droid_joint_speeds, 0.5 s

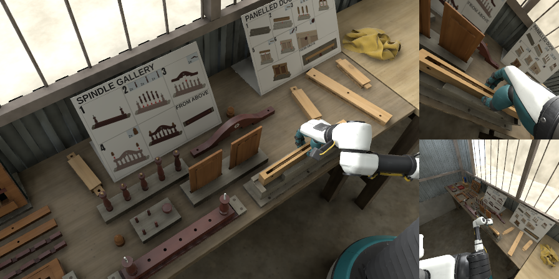R joints 15 -1 92 -36 -87 59, 476 -326 106, 1 -5 -100, 45 -89 5, 19, tips 15 28 125, 23 61 125, 6 62 125, -10 43 56, -22 42 51. Torso joints 426. Base. Camera 819 276 1051, -5 -57 -82, -100 9 0

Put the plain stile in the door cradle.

[-0.02, 0.01, -0.03, 0.03, 0.04, 0.04, 0.96, 0.000, 0.000, 0.000, 0.000, 0.000, 0.000, 0.000, 0.000, 0.000, 0.000, 0.000, 0.000, 0.000, 0.000, 0.000, 0.000, 0.000, 0.000, 0.000]
